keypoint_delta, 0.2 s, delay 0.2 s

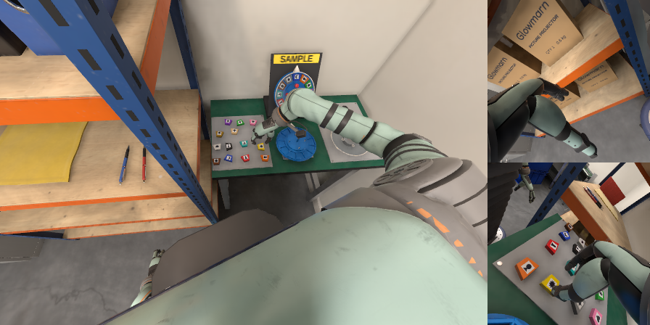R 85 552 363, 0 100 0, -99 0 -13, 20, tips 13 17 105, 13 61 105, 6 36 63. L -280 822 -46, 0 100 0, 42 0 -91, 81, tips 13 10 103, 18 -89 104, 3 -90 105. Base. Camera 903, 4 89 45, 100 -4 0

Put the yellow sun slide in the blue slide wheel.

R503510499495500500504501501t500500500i500500500m500500500 L500500500t500500500i500500500m500500500 B500500500
